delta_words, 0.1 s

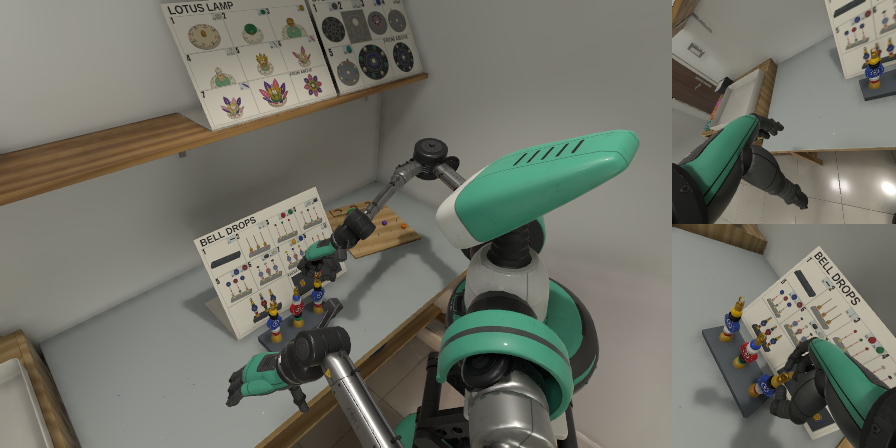R -48 742 817, -1 100 0, -96 -1 29, 14, tips 18 27 107, 17 67 108, 6 43 74, -10 40 66, -21 39 60. L -112 652 411, 1 100 -1, 95 -1 -31, 96, tips 15 12 123, 21 -106 124, 4 -106 125, -13 -107 122, -28 -104 102. Base. Camera 883, 0 56 83, 100 0 0

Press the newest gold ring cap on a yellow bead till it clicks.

R down 5 tipaway 0 open 1t500500501i500501501m500500500l501500500 L right 0
